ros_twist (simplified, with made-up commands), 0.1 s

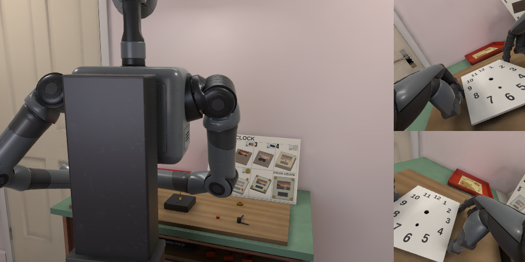R 446 105 851, 4 23 -97, 96 -28 -2, 54, tips 16 -2 124, 28 93 125, 6 44 75, -13 40 67. L 473 274 849, 31 -28 -91, -94 8 -34, 0, tips 23 -44 81, 24 -48 124, 6 -44 75, -13 -40 66. Base. Camera -789 -277 1406, 97 12 -21, 13 -99 1

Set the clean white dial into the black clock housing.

right_twist: {linear: {x: 0.004, y: 0.004, z: -0.004}, angular: {x: 0.00, y: 0.00, z: 0.00}}
right_gripper: {position: 0.054}
right_thumb: {thumb_x: 0.000, thumb_y: 0.000, thumb_z: 0.000}
right_index: {index_x: 0.000, index_y: 0.000, index_z: 0.000}
right_middle: {middle_x: 0.000, middle_y: 0.000, middle_z: 0.000}
right_ring: {ring_x: 0.000, ring_y: 0.000, ring_z: 0.000}
left_twist: {linear: {x: -0.002, y: -0.006, z: 0.003}, angular: {x: 0.00, y: 0.00, z: 0.00}}
left_gripper: {position: 0.000}
left_thumb: {thumb_x: 0.000, thumb_y: 0.000, thumb_z: 0.000}
left_index: {index_x: 0.000, index_y: 0.000, index_z: 0.000}
left_middle: {middle_x: 0.000, middle_y: 0.000, middle_z: 0.000}
left_ring: {ring_x: 0.000, ring_y: 0.000, ring_z: 0.000}
cmd_vel: {linear: {x: 0.000, y: 0.000}, angular: {z: 0.00}}
